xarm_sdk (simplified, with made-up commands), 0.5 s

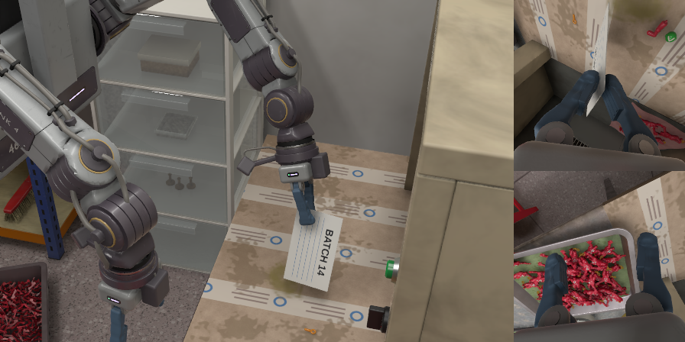R 414 -278 191, 0 0 -100, 0 100 0, 72. L 517 60 134, 37 -35 -86, -5 92 -39, 2. Base. Camera 806 -781 936, -32 71 -63, 91 42 1
right.set_servo_cartesian([414.1, -278.3, 191.0, -179.9, 0.0, 180.0])
right.set_gripper_position(850)
left.set_servo_cartesian([517.1, 59.8, 134.5, -155.4, 18.8, -168.4])
left.set_gripper_position(21)
base.move(0.0, 0.0, 0.0)

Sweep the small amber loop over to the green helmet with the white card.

right.set_servo_cartesian([414.0, -278.2, 191.1, -180.0, 0.0, 180.0])
left.set_servo_cartesian([545.6, -27.9, 119.7, -151.7, 18.5, -146.8])
left.set_gripper_position(0)
base.move(-0.1, 0.1, 0.0)
